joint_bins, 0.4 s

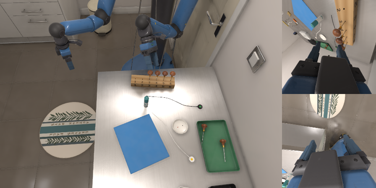R joints 15 29 87 0 -113 31, 586 -347 887, 5 -1 -100, -71 -71 -3, 94. L joints -32 8 124 -47 -111 -90, 488 137 972, 50 49 -71, -86 24 -44, 56. Torso joints 637. Base. Camera 1092 290 1757, -46 -16 -87, -37 93 2

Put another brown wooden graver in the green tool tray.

128 128 128 128 128 128 255 111 123 121 123 131 127 151 128 128 128 128
